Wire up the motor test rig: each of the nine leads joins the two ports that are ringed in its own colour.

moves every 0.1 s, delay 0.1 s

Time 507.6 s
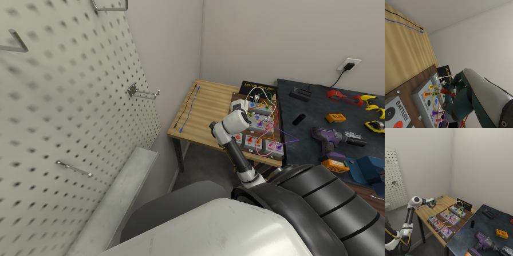C553 R563621360558576529489472595000t518535606i519556608m506546562r490543556l478542550e568627260 E478553

R509516480493491484500
R508522483493491485500
R508526487493491485500
R506530490494491487500
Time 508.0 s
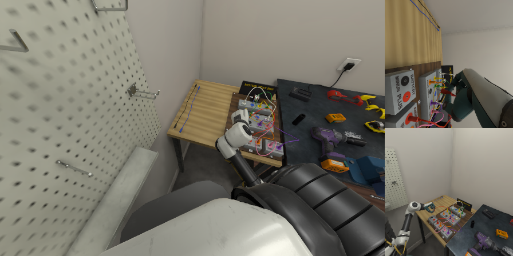C553 R568629353570564530472486595001t518535606i519556608m506546562r490543556l478542550e574624248 E478553

R505531492495493490500
R502529495496495494500
R500524498
R499515499
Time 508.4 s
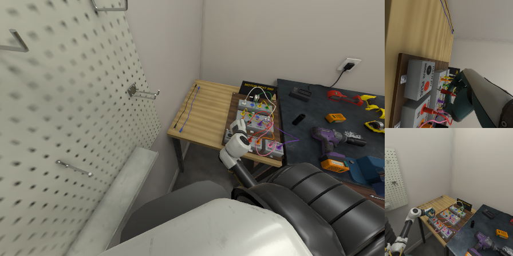C553 R570641350574559533463495593001t518535606i519556608m506546562r490543556l478542550e575623241 E478553

R499506500500500500500
R499501501
hold
hold
